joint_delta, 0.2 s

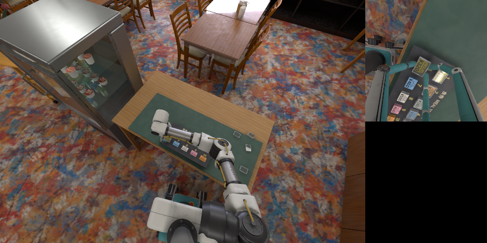R joints 61 -8 -84 83 57 -100 106, 473 219 62, 4 -6 -100, 95 -31 6, 32, tips 0 -38 201, 13 6 200, -13 7 200. Torso joints 420. Base. Camera 49 14 1127, 47 11 -88, 23 -97 0

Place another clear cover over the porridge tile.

R484526525509515531475485t500512498i493492497m507490497 B500500500
